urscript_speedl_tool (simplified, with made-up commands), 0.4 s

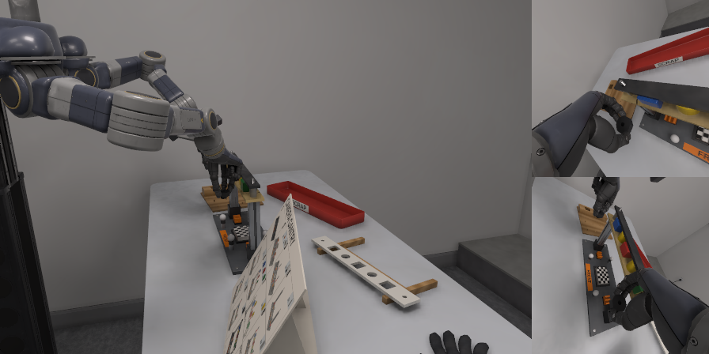R -128 364 1086, 0 100 -1, 41 1 91, 26, tips 15 26 124, 24 66 125, 6 68 125, -10 43 56, -22 42 51. L -200 362 1373, -1 100 0, -39 0 -92, 27, tips 15 -27 124, 23 -70 125, 6 -68 126, -10 -43 56, -22 -42 51. Base. Camera 1340, -1 29 96, 100 2 0

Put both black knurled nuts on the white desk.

right: speedl(in_tool([0.052, -0.016, 0.141, 0.00, 0.02, 0.67]), a=5)
right: rq_move(224)
right: set_thumb([0.000, 0.000, 0.000])
right: set_index([0.000, 0.000, 0.000])
right: set_middle([0.000, 0.000, 0.000])
right: set_ring([0.000, 0.000, 0.000])
right: set_little([0.000, 0.000, 0.000])
left: speedl(in_tool([-0.028, 0.042, 0.143, 0.00, 0.01, 0.69]), a=5)
left: rq_move(224)
left: set_thumb([0.000, 0.000, 0.000])
left: set_index([0.000, 0.000, 0.000])
left: set_middle([0.000, 0.000, 0.000])
left: set_ring([0.000, 0.000, 0.000])
left: set_little([0.000, 0.000, 0.000])
set_base([0.000, 0.000, 0.000])
